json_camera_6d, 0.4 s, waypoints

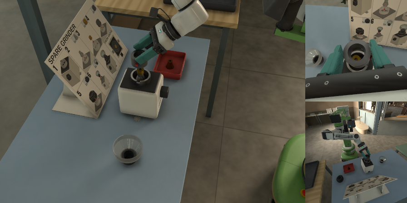R -46 -165 1096, -79 48 39, -14 -74 65, 57. Camera 981, 0 -66 -75
{"arm": {"position": [-0.046, -0.165, 1.096], "rotation": [-0.603, -0.460, -0.652, -0.138, -0.745, 0.653], "gripper": 0.057}}

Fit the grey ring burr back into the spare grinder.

{"arm": {"position": [-0.043, -0.149, 1.099], "rotation": [-0.602, -0.452, -0.658, -0.155, -0.743, 0.651], "gripper": 0.046}}
